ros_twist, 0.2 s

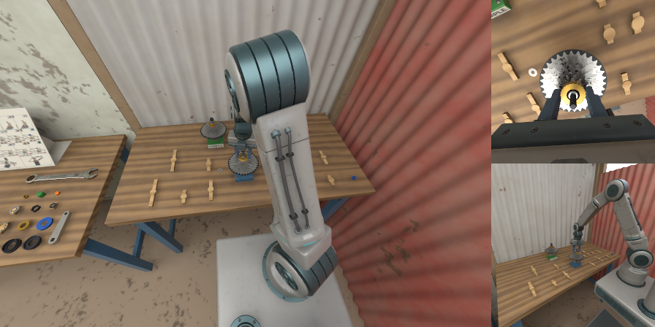R 491 92 149, 1 0 -100, -25 -97 0, 41. Base. Head -7 52. Camera -2 142 732, 61 -7 -79, -12 -99 0

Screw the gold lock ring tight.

twist: {linear: {x: -0.005, y: 0.005, z: 0.000}, angular: {x: 0.00, y: -0.03, z: -0.48}}
gripper: {position: 0.029}
cmd_vel: {linear: {x: 0.000, y: 0.000}, angular: {z: 0.00}}
head: {pan: 0.00, tilt: 0.00}
